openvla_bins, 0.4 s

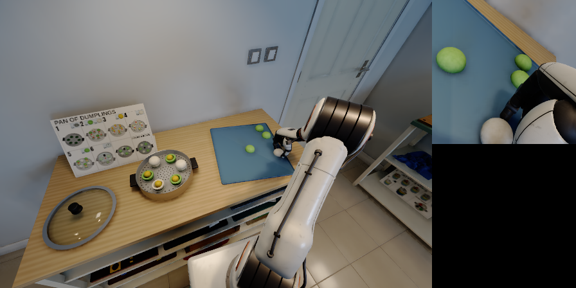R 362 38 983, 0 71 70, -31 -67 67, 30, tips 21 30 176, 21 101 178, 9 61 100, -14 57 90, -30 56 81. Base. Camera 748, 0 -72 -70

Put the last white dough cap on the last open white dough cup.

102 98 85 128 115 116 26 128 128 128 128 128 128 128 128 127 128 129 127 128 128 128 128 128 128
